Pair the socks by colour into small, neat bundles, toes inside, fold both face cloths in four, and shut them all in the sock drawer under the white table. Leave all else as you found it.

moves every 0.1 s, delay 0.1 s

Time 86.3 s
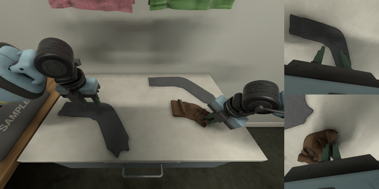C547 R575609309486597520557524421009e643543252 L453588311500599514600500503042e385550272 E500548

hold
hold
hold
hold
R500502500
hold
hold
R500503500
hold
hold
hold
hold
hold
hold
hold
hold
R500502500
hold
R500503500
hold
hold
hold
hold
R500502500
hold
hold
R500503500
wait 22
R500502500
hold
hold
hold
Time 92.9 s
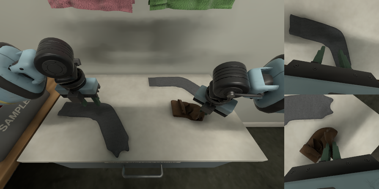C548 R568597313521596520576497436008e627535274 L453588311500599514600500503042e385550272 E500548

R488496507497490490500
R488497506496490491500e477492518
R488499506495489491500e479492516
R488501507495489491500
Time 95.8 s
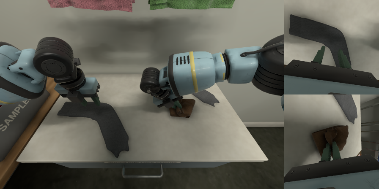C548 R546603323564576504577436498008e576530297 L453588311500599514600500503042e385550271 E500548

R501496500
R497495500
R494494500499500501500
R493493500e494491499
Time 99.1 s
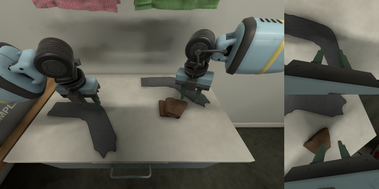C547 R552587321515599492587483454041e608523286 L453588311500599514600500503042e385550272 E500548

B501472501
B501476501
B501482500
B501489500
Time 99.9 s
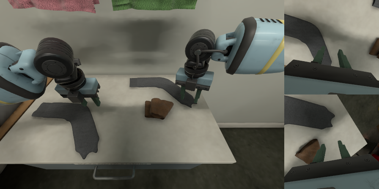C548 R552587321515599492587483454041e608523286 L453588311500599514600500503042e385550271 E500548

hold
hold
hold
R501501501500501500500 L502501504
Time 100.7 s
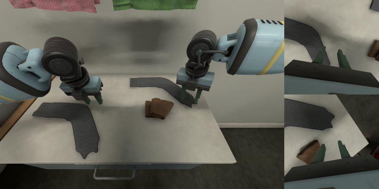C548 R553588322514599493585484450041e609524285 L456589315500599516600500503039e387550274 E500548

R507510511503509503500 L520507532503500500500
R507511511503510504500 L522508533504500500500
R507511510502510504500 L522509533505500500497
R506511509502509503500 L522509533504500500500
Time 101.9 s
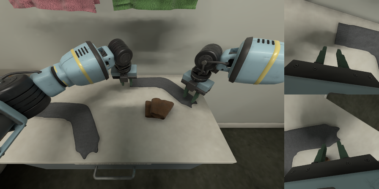C548 R559602335501600499565498424035e614533284 L483601357498596529600500504033e425554292 E500548

R503512504 L512514523
R501509503 L508511517501500499500
R500506502 L505508511
R500503501 L502504506
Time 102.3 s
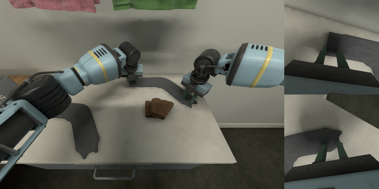C548 R560607337500600500563500422032e614535284 L489607368498595530600500504033e438555294 E500548

hold
L500500500
hold
hold
R500501500 L500502500
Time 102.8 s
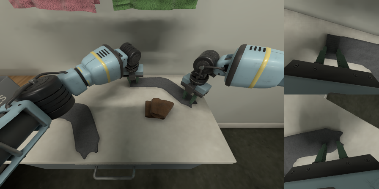C548 R560607337500600500563500422032e614536285 L489608369499595531600500504033e440556294 E500548

R500503500 L500503501
R500504500 L500504501
R500504500 L500503501
R500503500 L500503501
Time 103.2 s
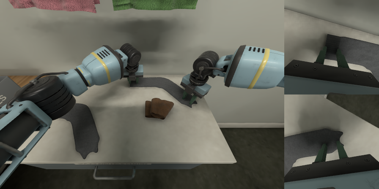C548 R560608337500600500563500422032e614536285 L489609370499595531600500504033e440556294 E500548

R500503500 L500503501
R500504500 L500504501
R500504500 L500504501
R500504500
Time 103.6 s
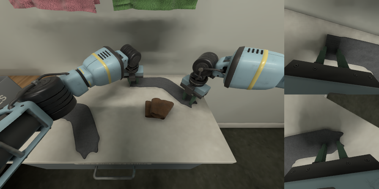C547 R560609337500600500563500422032e613537285 L489610370499595531600500504033e441556294 E500548

R500504500500500500493 L500504501500500500493
R499504501 L501504501
R499504502499500500494 L502504501500500500492
R498504502 L503504501
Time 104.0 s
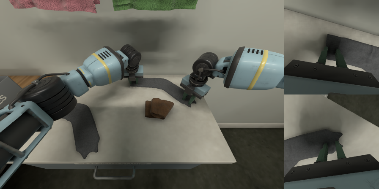C547 R560609337500600501563501422025e614537285 L489610370498595531600500505026e441557294 E500548

R498504502499500500495 L504504500499500500495
R498504503 L505504500
R499504503500500500495 L504504500500500500495
R499504502 L504504500
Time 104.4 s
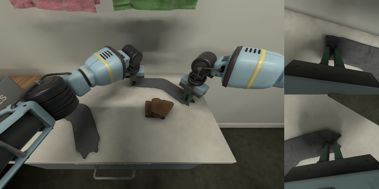C547 R559609338500600500563500422015e612537286 L491610370498595531600500505015e443556294 E500548

R499504502500501500497 L503504500500500499496
R498504503 L504504501
R498504503499500500495 L503504501
L503504500499500500500
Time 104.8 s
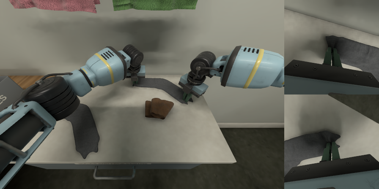C547 R559609339500600501562501422005e611537286 L492610370499595531600500505005e443556294 E500548

L502504500
R500504500500500500500
hold
hold
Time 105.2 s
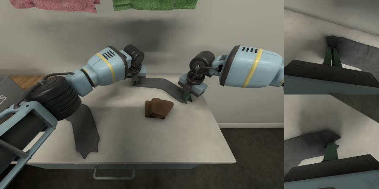C547 R558609340500600500563500422000e611538287 L492610370498595531600500505005e444556294 E500548

hold
L501505500
hold
L501504500
hold
hold
L501505500
hold
hold
L501504500
hold
hold
L501505500
hold
hold
L501504500
hold
hold
L501505500
hold
hold
L501504500
hold
hold
L501505500
hold
hold
hold
L501504500
hold
hold
L501505500
hold
hold
L501504500
R500505500
hold
R500504500 L501505500
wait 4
L501504500
hold
hold
L501505500
hold
hold
L501504500
hold
hold
R500500500500500500510
R500497500500500500515
R500495501
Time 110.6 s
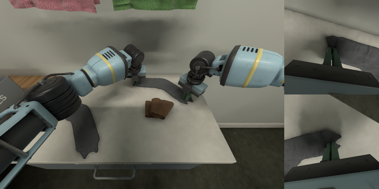C547 R558609340500600500562500422010e611537287 L492610370498595531600500505005e444556294 E500548

R500495501500500500516
R500496501
R499497501499500500514
R499498501
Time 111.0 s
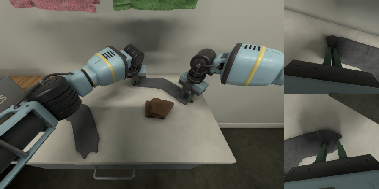C547 R558607340500600500562500422038e611537286 L492610370498595531600500505005e444556294 E500548

R499499502500500500505
hold
hold
hold
R499501501501500501500
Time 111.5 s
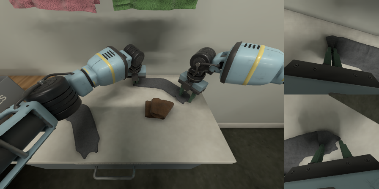C547 R558606340500600500563500422048e610536287 L492610370498595531600500505005e444556294 E500548

R498502502502500502500
R497503502502500502500
R497503502502500502500
R497503502502500502500
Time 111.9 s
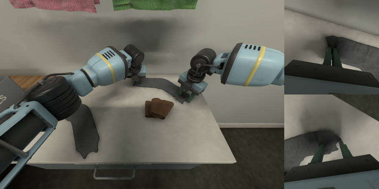C547 R557607341498600503562504422048e611537286 L492610370498595531600500505005e444556294 E500548

R498503502502500502500
R498502502502500501500
hold
R500500500
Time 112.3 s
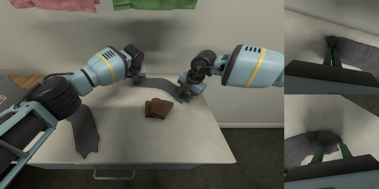C547 R556608341496600506562507422048e612538286 L492610370498595531600500505005e444556294 E500548

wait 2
R500502501
R500504501
R500505500
R500504500
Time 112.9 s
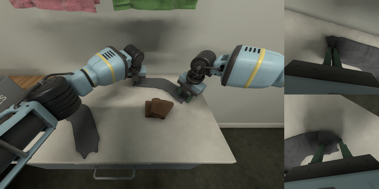C547 R556608341496600506562507422048e612538286 L492610370498595531600500505005e444556294 E500548

R500504501
R500505501
hold
R500505501500500500490
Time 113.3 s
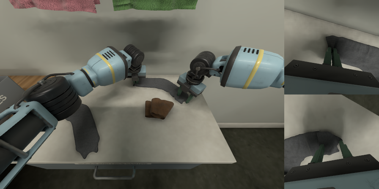C547 R556609342496600506562507422048e612538286 L492610371498595531600500505005e444556294 E500548

R499504502500500500490
R498504503500500501490
R497504503500500501495
R497504503500500501490
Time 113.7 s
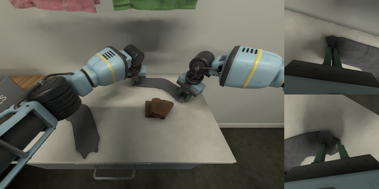C547 R556609342496600505562507422036e611538287 L492610370498595531600500505005e444556294 E500548

R497504504
R498504504500499500492
R498504504
R498504503500500500494
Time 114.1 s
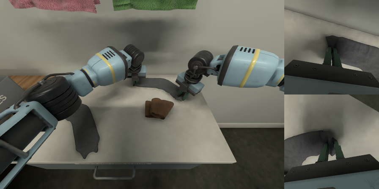C547 R554609343496600505562507422019e610539288 L492610370498595531600500505005e444556294 E500548

R497504503
R497504503500500500495
R497504504
R498505503499500500495
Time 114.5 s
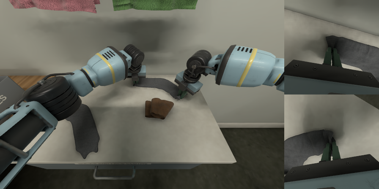C547 R553609345496600506562507422006e608539288 L492610370498595531600500505005e444556294 E500548

R498505502
R499504501
hold
R500505501
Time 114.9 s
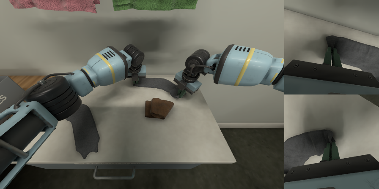C547 R553609346496600506562507422004e607539289 L492610370498595531600500505005e444556294 E500548

hold
R500505500
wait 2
R501501499 L501501500
R503496497 L501498499
R505489494498500499500 L500492497
R505481491498500498500 L499485495
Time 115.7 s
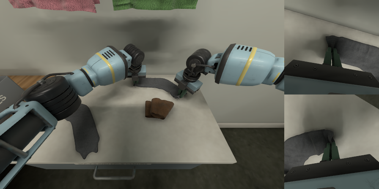C548 R553608344496600505562506422004e608538288 L493609370498595531600500505005e444556293 E500548

R503476488498500498500 L498482492501500500500
R501474485498501499500 L497481491502500500500
R499473482498501499500 L495482489503500500500
R497473480 L493482487504500500500
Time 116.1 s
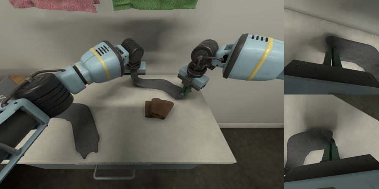C548 R555598339498600502562503421004e611534286 L492601366499594533600500505005e439554294 E500548

R495474478499501499500 L490484485504501500500
R494475477498502499500e505483493 L489485485504501500500
R493478477 L488485485504500500500e475495497
R492479478 L486484485504500500500e475493496
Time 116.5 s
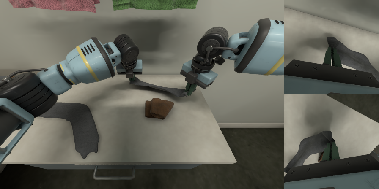C548 R552586329499600501561501420004e614527283 L488594360499592539600499504005e428553293 E500548

R490482480499501500500 L485483486504501500500
R489485483 L484484487503501501500
R485486485499501499500 L482481489502501501500
R481486486 L479479490501502500500
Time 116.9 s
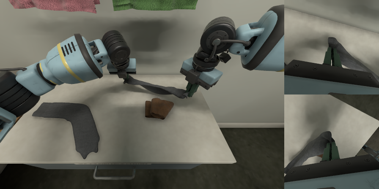C548 R548579321500600500560500420004e615523282 L481587353499590544600500503005e417551291 E500548

R476488487 L476478491
R473489487 L474478491501502500500
R470490488 L473480491
R469492489500501500500 L472483491501501500500e474491488
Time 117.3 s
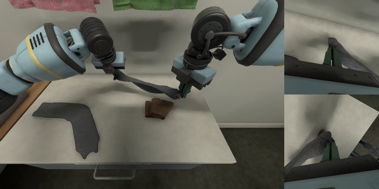C548 R538574315500600500559500420004e609519284 L471577349500589546600500500005e407548287 E500548

R470494490 L472487492501501500500e474492487
R470496491 L471491493501502500500
R470498492499501501500 L471496494
R470500492e476494508 L470499494
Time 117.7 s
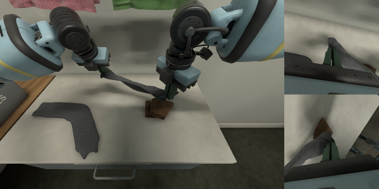C548 R524571310500600500559500419004e599516288 L458572345501588547600500498005e396545281 E500548

R470501493 L470501494
R470500493 L470500494500501500500
R469501493500501500500 L469500494
R469501494 L468500495
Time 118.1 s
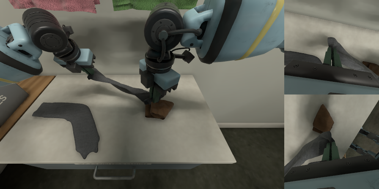C548 R511572307500600499558499419004e588514291 L445572342502588547600500497005e386546273 E500548

R471502495 L470501496
R476502496 L475500497
R482502498 L482500498
R488501499500501500500 L488500499500501500500
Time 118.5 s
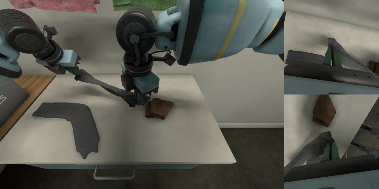C548 R500572305500600499557499418004e577514293 L433572340502588547600500497005e379546265 E500548

L494500499
hold
hold
R500500500
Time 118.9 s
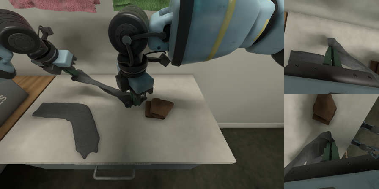C548 R498572304500600499557500418004e573514294 L431572340502588547600500496005e377547263 E500548

hold
hold
B500505500
B500511500
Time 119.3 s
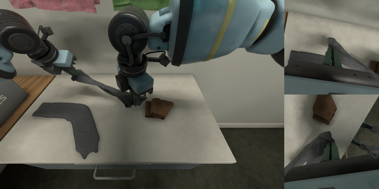C548 R497572304500600499557500418004e573514294 L431572340502588547600500496005e377547263 E500548

B500516500
B500515501
hold
B500502500
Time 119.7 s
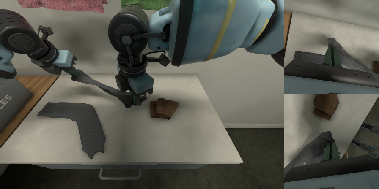C548 R498572304500600499557499418004e575514294 L431572340502588547600500496005e378546263 E500548

B500500499
B500502500
B500503500
B500505500
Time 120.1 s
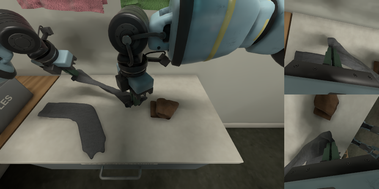C548 R497572304500600499557500418004e574514294 L431572340502588547600500496005e377547263 E500548

B500506500
B500506500
B500507500
B500508501
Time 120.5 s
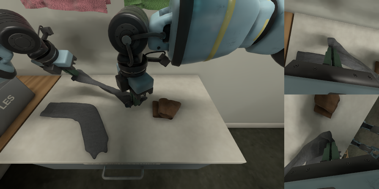C548 R498572304500600499557500418004e574514294 L431572340502588547600500496005e377547263 E500548

B500509501
B500509500
B500509500
B500510500
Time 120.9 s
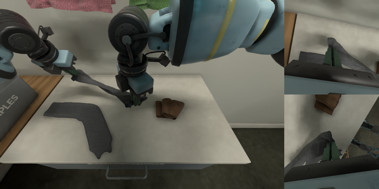C548 R498572304500600499557500418004e574514294 L431572340502588547600500496005e377547263 E500548

B500510500
B500511500
B500511500
B500511500
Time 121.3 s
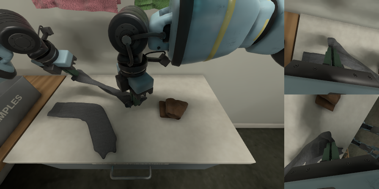C548 R497572304500600499557500418004e574514294 L431572340502588547600500496005e377547263 E500548

B500510501
B499510501
B499510500
B500510500
